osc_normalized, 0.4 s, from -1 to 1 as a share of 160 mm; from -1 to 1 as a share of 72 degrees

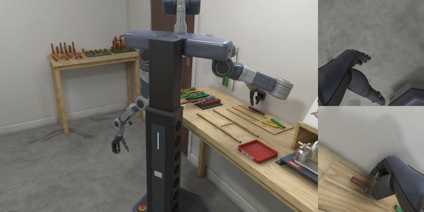R 485 -314 907, 0 0 -100, 86 -52 0, 10, tips 15 29 125, 15 64 125, 6 44 74, -10 40 66, -22 39 59. L 107 468 496, -9 -47 -88, -15 -87 48, 96, tips 15 12 123, 21 -106 124, 4 -106 125, -13 -107 122, -28 -104 102. Base. Camera -1210 -629 1612, 78 47 -41, 52 -86 0

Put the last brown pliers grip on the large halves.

[0.015, 0.026, -0.034, 0.000, 0.000, 0.000, 0.78, 0.000, 0.000, 0.000, 0.000, 0.000, 0.000, 0.000, 0.000, 0.000, 0.000, 0.000, 0.000, 0.000, 0.000, 0.000, 0.000, 0.000, 0.000, 0.000, 0.000, 0.000, -1.00, 0.000, 0.000, 0.000, 0.000, 0.000, 0.000, 0.000, 0.000, 0.000, 0.000, 0.000, 0.000, 0.000, 0.000, 0.000, 0.000, 0.000, 0.000]
